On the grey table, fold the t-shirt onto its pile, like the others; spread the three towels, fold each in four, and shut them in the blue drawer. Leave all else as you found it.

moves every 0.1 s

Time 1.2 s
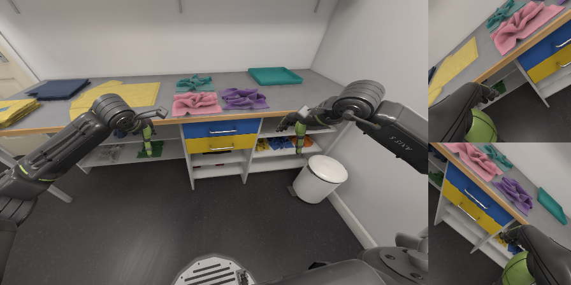C543 R563585343501600500480500598096t515488623i521606624m504606625r487607622l472604602e623563274 L439594349499600499520499402096t515512623i521394624m504394625r487393622l472396602e389573278 E488543

R499499499 L499499499
R499497499 L499498499
R499494499e500495500 L500494499e500495500
R500489499e500489499 L500489499e500490500
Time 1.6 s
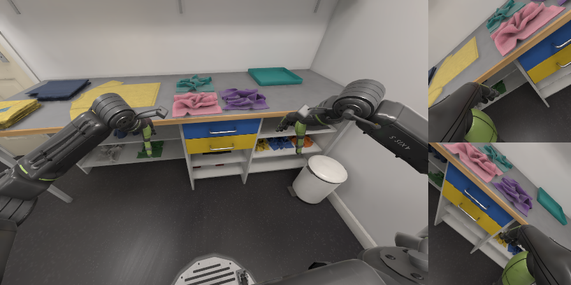C543 R563584343501600499480501598096t515488623i521606624m504606625r487607622l472604602e623564274 L439594349499600499520499402096t515512623i521394624m504394625r487393622l472396602e389573278 E488543

R500484499e501483499 L499484499e500485500
R499480499e500483501 L499480499e500482500
R499475499e499482502 L499476499e500479501
R499476499e499482502 L500476499e500479501
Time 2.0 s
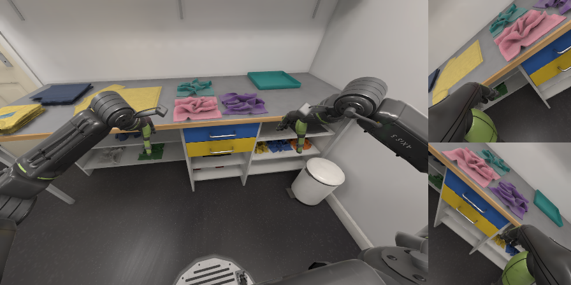C543 R563583343501600500480500598096t515488623i521606624m504606625r487607622l472604602e623564275 L438592349499600499520499402096t515512623i521394624m504394625r487393622l472396602e389573279 E488543

R499479499e499483501 L500480499e500481500
R499479499e500480500 L499479499e500480500
R499478499e500480500 L499478499e500480500
R500478498e500480500 L499478498e500480500
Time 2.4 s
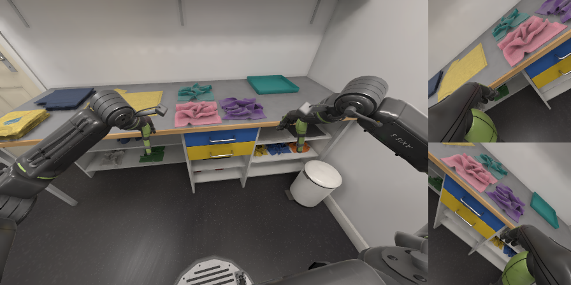C543 R563583343501600500480500598096t515488623i521606624m504606625r487607622l472604602e623564275 L438592349499600499520499402096t515512623i521394624m504394625r487393622l472396602e389573279 E488543

R499480498e500481499 L500480498e500481500
R499479499e500480500 L499480499e500480500
R499479499e500479500 L499480499e500480500
R500478499e500480500 L499479499e500480500
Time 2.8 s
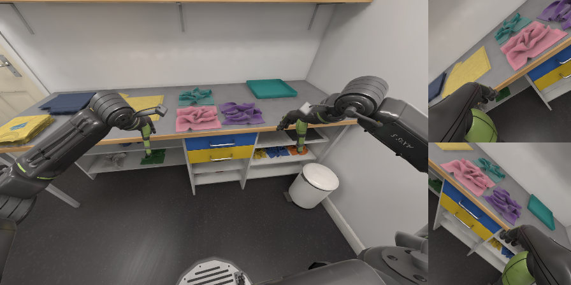C543 R563583343501600500480501598096t515488623i521606624m504606625r487607622l472604602e623564275 L438592349499600499520499402096t515512623i521394624m504394625r487393622l472396602e389573279 E488543

R499479499e500481500 L500480499e500481500
R499479499e500481500 L500479499e500480500
R499478499e500480500 L499478499e500480500
R499478498e500479500 L499478499e500479500
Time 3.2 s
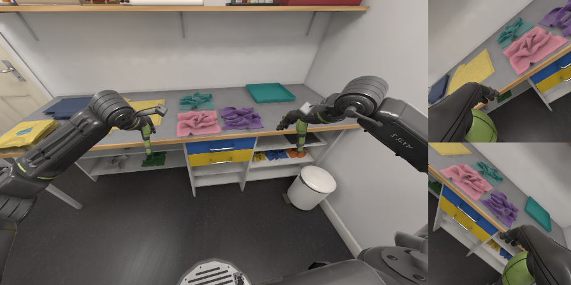C543 R563583343501600500480501598096t515488623i521606624m504606625r487607622l472604602e623564275 L439592349499600499520499402096t515512623i521394624m504394625r487393622l472396602e389573279 E488543

R499478498e500480500 L499479498e500480500
R500479499e500481500 L499479498e500480500
R500480499e500481500 L499480499e500481500
R499480499e500481500 L499480499e500481500
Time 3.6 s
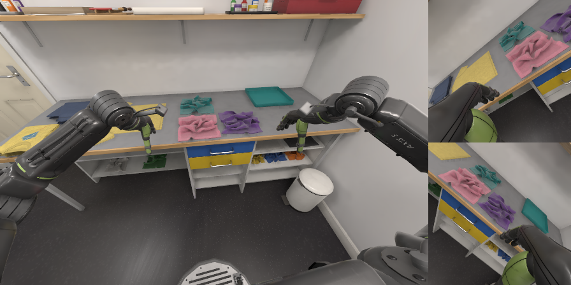C543 R563583343501600499480501598096t515488623i521606624m504606625r487607622l472604602e623564274 L439592349499600499520499402096t515512623i521394624m504394625r487393622l472396602e389573278 E488543

R499479498e500481501 L499479499e500480500
R499480498e500482500 L500481499e500481500
R499481499e500481500 L500482498e500482500
R499483499e500481500 L499483498e500483499
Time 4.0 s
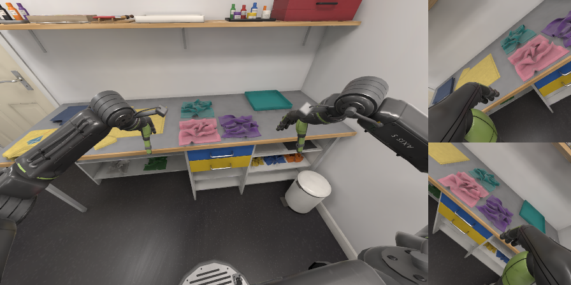C543 R563583343501600500480501598096t515488623i521606624m504606625r487607622l472604602e623564274 L439592349499600499520499402096t515512623i521394624m504394625r487393622l472396602e389573278 E488543

R500486499e501481497 L499486499e500485498
R499491498e501487498 L499491499e500490499
R499496498
hold
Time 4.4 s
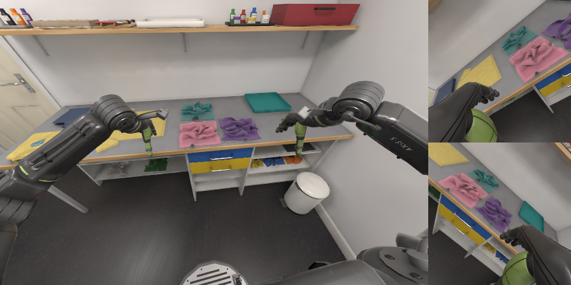C543 R563585343501600499480501598096t515488623i521606624m504606625r487607622l472604602e624562273 L439595349499600499520499402096t515512623i521394624m504394625r487393622l472396602e389573278 E488543

hold
hold
hold
R499498499 E503499
E521496
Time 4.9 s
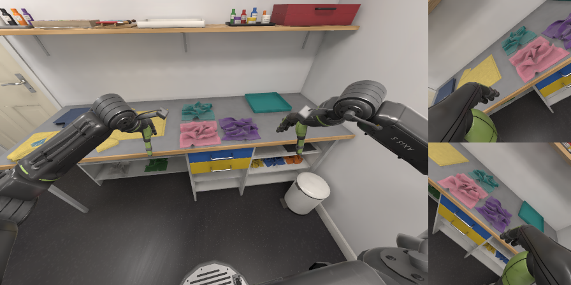C543 R564585342501600500481501598096t515488623i521606624m504606625r487607622l472604602e624563272 L440594349499600499519499402096t515512623i521394624m504394625r487393622l472396602e389573279 E489543

E551490
E585483
E610478
E621476
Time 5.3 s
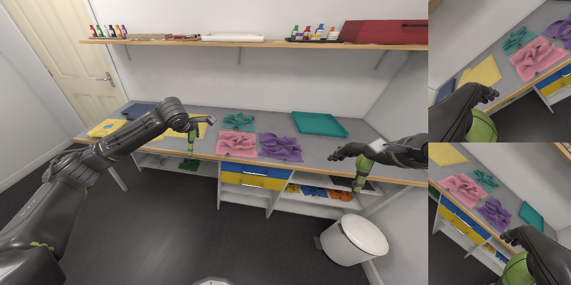C539 R600586310500600499517501599096t515488623i521606624m504606625r487607622l472604602e631564224 L486596361499600499482499402096t515512623i521394624m504394625r487393622l472396602e414574313 E510539

E613477
E588482
E553489
hold
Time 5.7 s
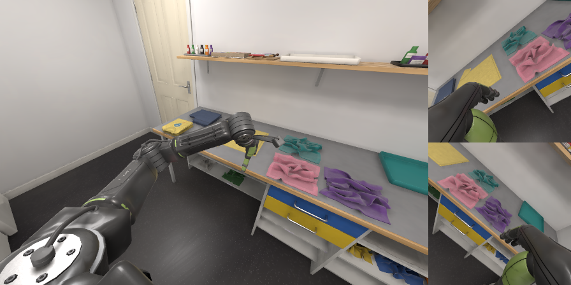C534 R623588268500600499551501586096t515488623i521606624m504606625r487607622l472604602e620566176 L534597356499600500448499414096t515512623i521394624m504394625r487393622l472396602e450576337 E530535

hold
hold
hold
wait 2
L480497502
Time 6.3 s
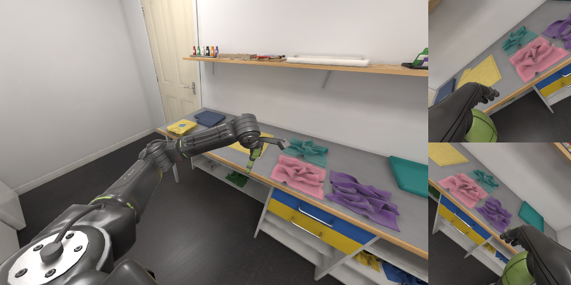C534 R623588265500600499552501585096t515488623i521606624m504606625r487607622l472604602e619566174 L537597355499600500447499415096t515512623i521394624m504394625r487393622l472396602e452576338 E532534

L460496504
L452496506
L453496505
L454496505
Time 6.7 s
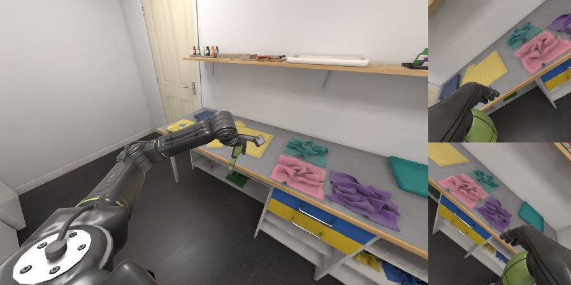C534 R623588265500600499552500585096t515488623i521606624m504606625r487607622l472604602e620566173 L519596358499600500447500415096t515512623i521394624m504394625r487393622l472396602e434576335 E532534

L455497505
L455497506500500500500
L455496505
L455496505e456483478
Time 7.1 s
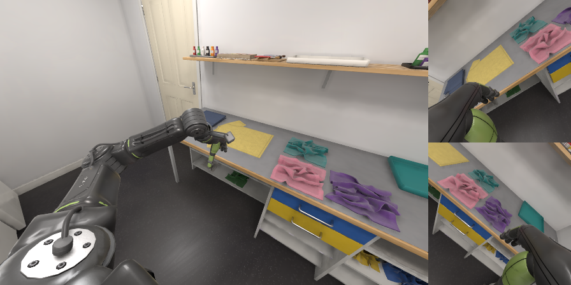C534 R623588265500600499552501585096t515488623i521606624m504606625r487607622l472604602e620566174 L499595361499600500447500415096t515512623i521394624m504394625r487393622l472396602e415573328 E532534

L455496505e458482475
L455496505
L455496505
L455496505
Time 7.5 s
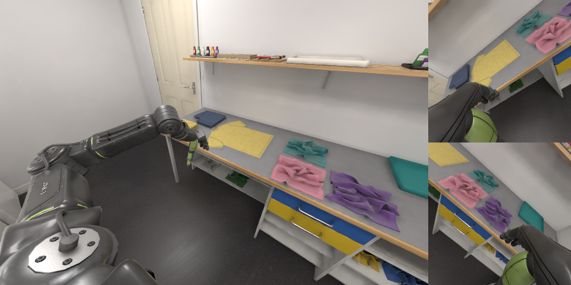C534 R623588265500600499552501585096t515488623i521606624m504606625r487607622l472604602e620566174 L480594363499600500447499415096t515512623i521394624m504394625r487393622l472396602e397564316 E532534

L455495505
L455496505
L458496505
L475497503501500500500
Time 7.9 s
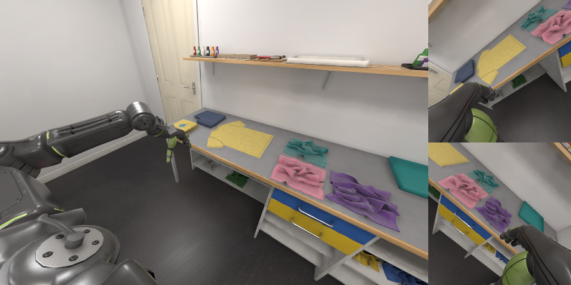C534 R624588266500600499552501585096t515488623i521606624m504606625r487607622l472604602e620566174 L460593366499600499447499415096t515512623i521394624m504394625r487393622l472396602e386552302 E532534

L492498500
hold
hold
hold
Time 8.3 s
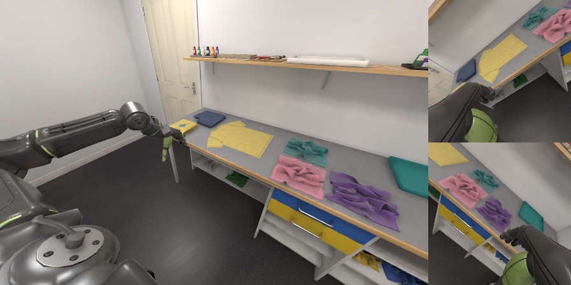C534 R624588266500600499553501585096t515488623i521606624m504606625r487607622l472604602e620566174 L458592366499600500447500415096t515512623i521394624m504394625r487393622l472396602e385551300 E532534

hold
hold
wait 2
B501501500
B504504500
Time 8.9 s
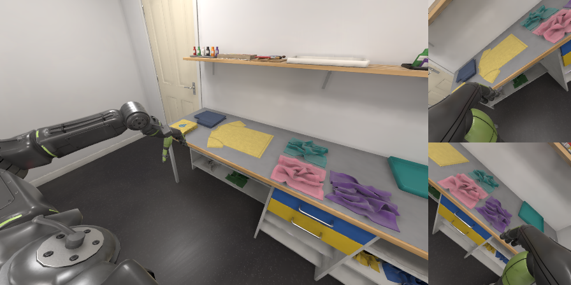C534 R623588266500600499552500585096t515488623i521606624m504606625r487607622l472604602e620566174 L458592366499600500447500415096t515512623i521394624m504394625r487393622l472396602e385551300 E532534

L499499499 B508509499
B512514499
B516519498
B520524498
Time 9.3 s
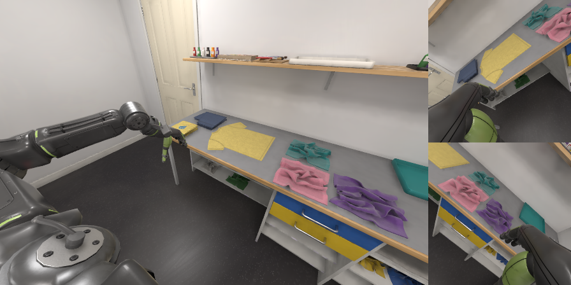C534 R623588266500600499553500585096t515488623i521606624m504606625r487607622l472604602e620566173 L458592366499600501447500415096t515512623i521394624m504394625r487393622l472396602e385551299 E532534

B524528498
B527532498
B530535497
B534539496
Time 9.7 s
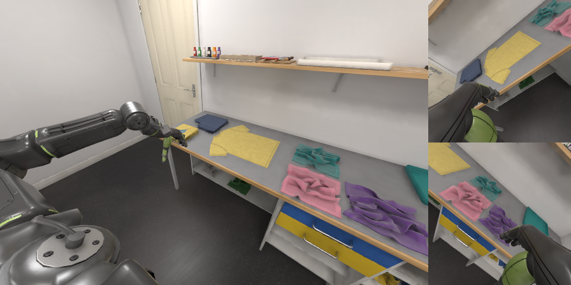C534 R623588266500600499552500585096t515488623i521606624m504606625r487607622l472604602e621566172 L458592366499600500447500415096t515512623i521394624m504394625r487393622l472396602e385551297 E532534

B537542496
B539545496
B541548496
B543550496
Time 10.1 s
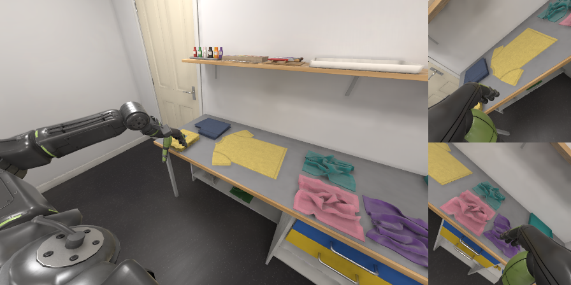C534 R623588266500600499553500585096t515488623i521606624m504606625r487607622l472604602e621566171 L458592366499600500447500415096t515512623i521394624m504394625r487393622l472396602e385551296 E532534

B544551496
B545553496
B547554495
B547554495
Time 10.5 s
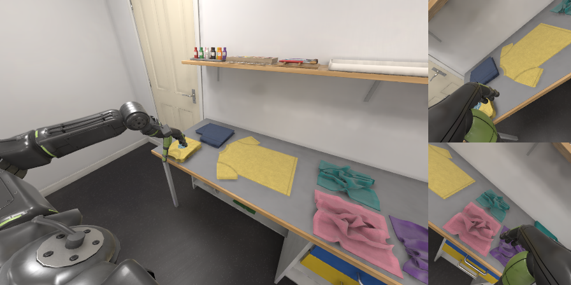C534 R624588266500600499553500585096t515488623i521606624m504606625r487607622l472604602e622566171 L458592366499600500447500415096t515512623i521394624m504394625r487393622l472396602e386551296 E532534

B547554496
B547555496
B546553495
B545552495
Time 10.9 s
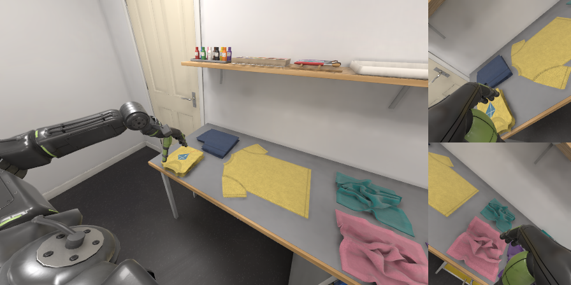C534 R624588265500600499552501585096t515488623i521606624m504606625r487607622l472604602e622566170 L458592366499600500447500415096t515512623i521394624m504394625r487393622l472396602e386550295 E532534

B544551496
B542549496
B540546496
B537543496
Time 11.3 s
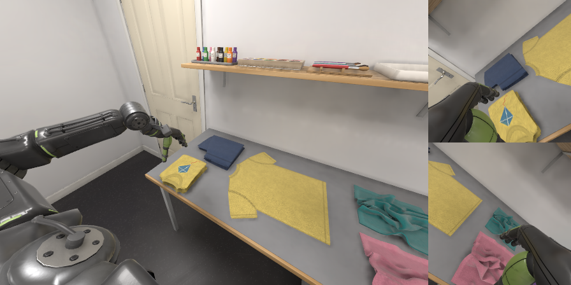C534 R624588265500600499552501585096t515488623i521606624m504606625r487607622l472604602e621566170 L458592366499600500447500415096t515512623i521394624m504394625r487393622l472396602e386550296 E532534

B535540497
B532537497
B529533497
L501498498 B525529498
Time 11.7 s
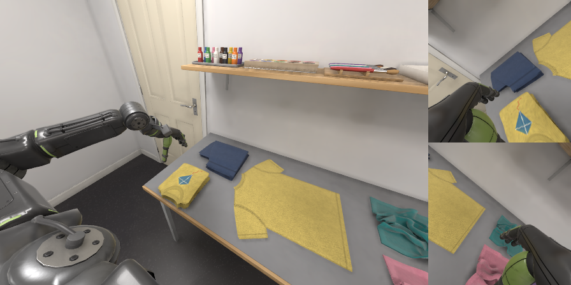C534 R624588265500600499552501585096t515488623i521606624m504606625r487607622l472604602e621566171 L458593366499600500447500415096t515512623i521394624m504394625r487393622l472396602e385550296 E532534

B521525498
L501498497500500500500 B517521498
B514517498
L500498498 B510512499
